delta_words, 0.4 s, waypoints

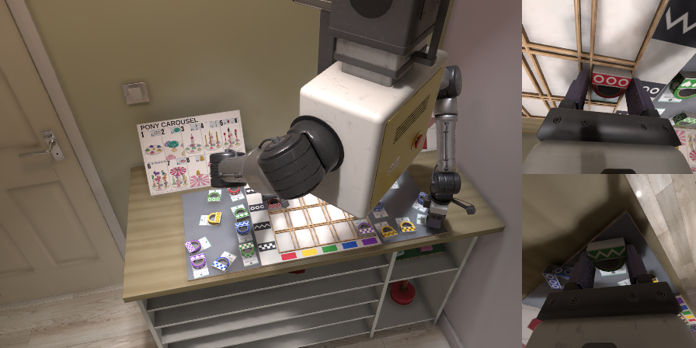R 562 1153 981, 0 100 0, -33 0 -94, 50. L -3 1146 1073, 0 100 1, -98 0 -19, 61. Base. Camera 1183, -3 68 73, 100 5 0

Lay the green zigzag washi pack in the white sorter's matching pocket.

R left 10 up 41 away 1 cw 1 close 1 L left 5 up 38 near 11 B500500500
